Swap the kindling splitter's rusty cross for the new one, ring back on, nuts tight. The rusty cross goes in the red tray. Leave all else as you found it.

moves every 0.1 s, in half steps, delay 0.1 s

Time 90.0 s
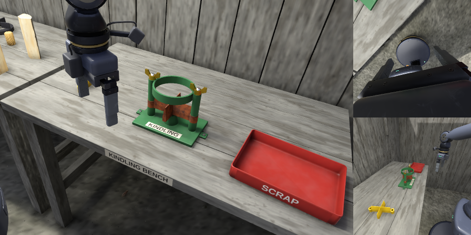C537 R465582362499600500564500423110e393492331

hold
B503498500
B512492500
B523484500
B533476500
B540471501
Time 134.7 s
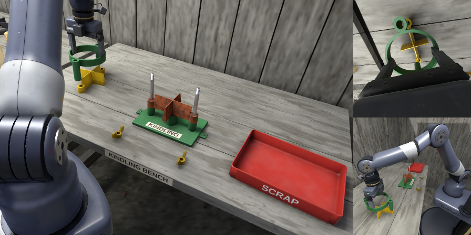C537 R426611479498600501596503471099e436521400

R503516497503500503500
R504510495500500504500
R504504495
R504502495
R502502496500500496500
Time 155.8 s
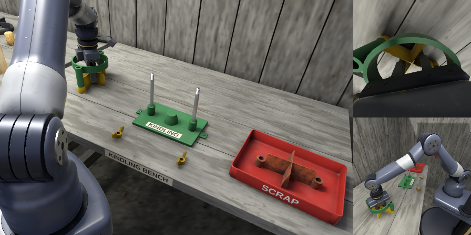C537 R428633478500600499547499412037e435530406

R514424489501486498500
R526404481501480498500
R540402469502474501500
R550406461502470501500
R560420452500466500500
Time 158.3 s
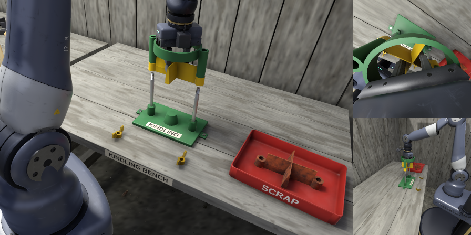C537 R506589422500600500595500531036e460497358

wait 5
R496490498
hold
R499490497
hold
hold
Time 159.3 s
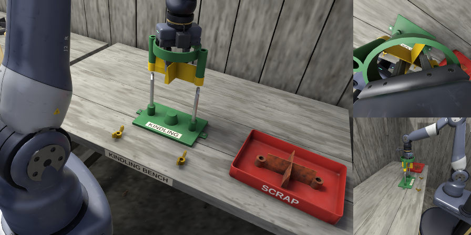C537 R505589422500600500595500531036e460497358

R499492497
R500498496
R500504496
R499506497
R499508497
R499508497
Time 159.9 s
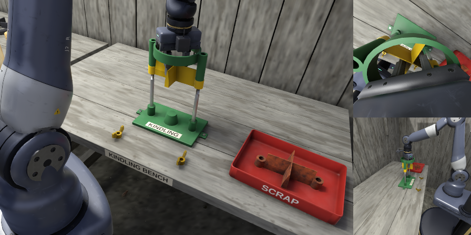C537 R506592422500600500595500531036e461498359

R499508497
R499508497
R499508497
R499510497
R499510497
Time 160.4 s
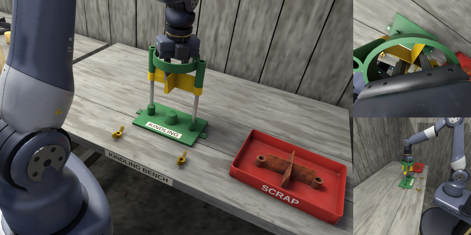C537 R506597422500600500595500531036e462498360

R499510497
R501508498
R499510497
R499512497
R499514497
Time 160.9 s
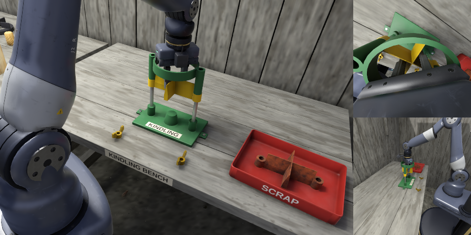C537 R506603422500600500595500531036e464500363

R499520497
R499528497
R499534497
R499536497
R499532497
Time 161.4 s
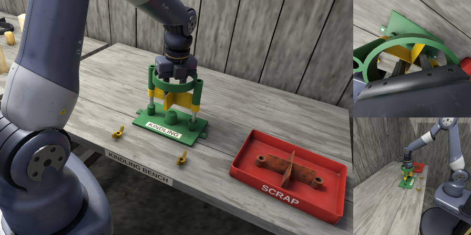C537 R506613422500600500595500531036e466502367

R499524497
R499516497
R499506497
R499500497
R499496497
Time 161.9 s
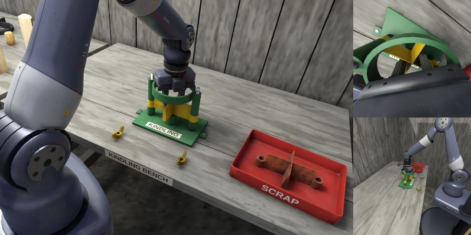C537 R506622422500600500595500531037e470505371

hold
hold
R499504497500500500515
hold
hold
hold
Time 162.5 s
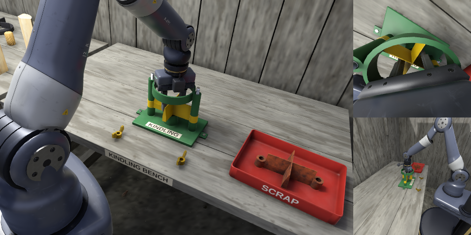C537 R506622422500600500595500531049e470505371

R499494497
R499474497
R499446497
R499424497
R500414496
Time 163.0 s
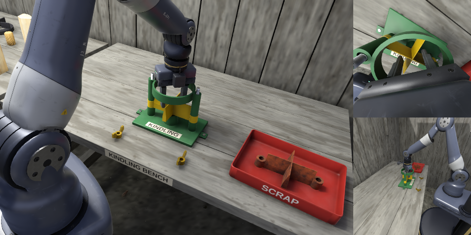C537 R505616422500600500595500531052e468503368

R501416494500504500500
R503426479500516500497
R508444453500530500500
R513470425500544500500
R516496404500556500500
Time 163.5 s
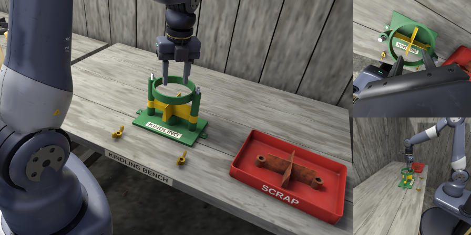C537 R506596417500600500598500520049e461497357

R518520399500564500496
R517540402499568502500
R516558409499570502497
R516568420500570500500
R512580433498566499500
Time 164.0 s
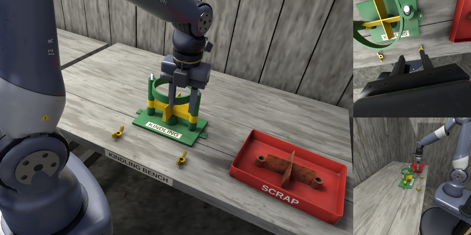C537 R511603392499600501592501461042e458494346

R508588453498556499500
R505582469500544500500
R503562484500530500500
R501536494500516500500
hold
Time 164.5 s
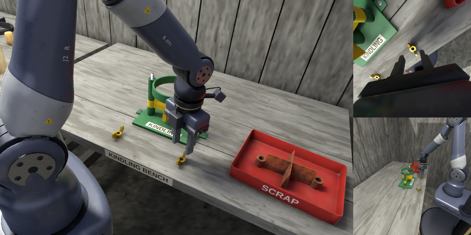C537 R513624380499600500563500422042e470498351

R500500500
hold
hold
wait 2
R503514499
R504530500501498498500
